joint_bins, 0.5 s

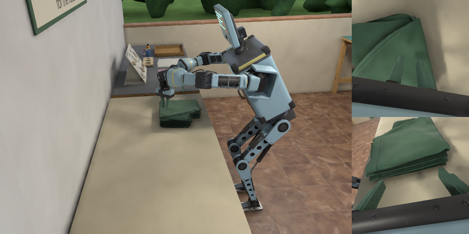R joints 96 57 -78 89 139 -59 -81, 535 -195 893, -1 88 -47, 100 1 0, 110. L joints 129 14 -106 67 103 -81 108, 614 91 911, 2 1 -100, 84 -54 1, 26. Torso joints 379. Base. Camera 619 1917 1764, -3 -89 -46, -100 5 -3

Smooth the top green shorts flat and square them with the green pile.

127 128 128 128 128 128 128 254 126 111 129 116 126 129 66 65 129 128 128 128
